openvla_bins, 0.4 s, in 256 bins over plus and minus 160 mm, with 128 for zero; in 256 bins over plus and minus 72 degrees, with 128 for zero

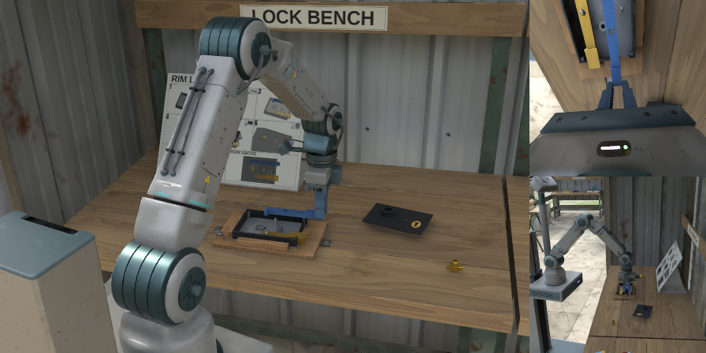R 128 78 1368, 4 90 44, 31 -43 85, 15. Base. Camera 754, -5 -90 -44

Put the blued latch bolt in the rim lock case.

113 128 147 128 128 128 0 128 128 128
